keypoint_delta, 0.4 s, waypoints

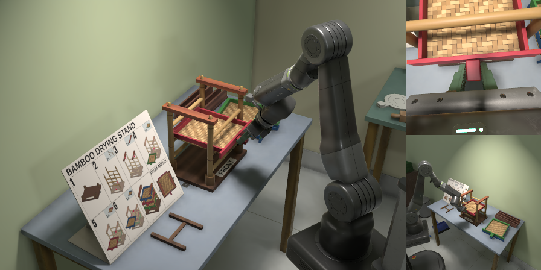R 134 1082 1527, -51 81 29, 51 1 86, 26. Base. Camera 1253, 0 57 82, 100 1 0

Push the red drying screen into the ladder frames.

R487502507511498524485498479
